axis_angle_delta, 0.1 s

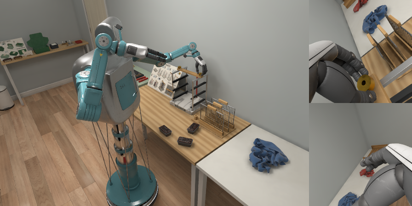R 418 -196 1549, 35 80 -49, 92 -39 1, 96, tips 15 -12 123, 21 106 124, 4 106 125. L 460 578 1130, 0 1 -100, -91 41 0, 28, tips 16 -25 124, 23 -68 125, 7 -67 125. Base. Camera 803 -1036 1871, -37 77 -52, 92 39 -8

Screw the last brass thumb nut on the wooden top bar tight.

right position: 0.1 0.0 0.0
left position: 0.1 -0.1 -0.1; rotation: -0.02 0.00 1.00 27.0; gripper: 2.9; thumb: -0.1 0.0 0.0; index: 0.0 -0.1 0.0; middle: 0.0 -0.2 0.0
base: 0.0 0.0 0.0
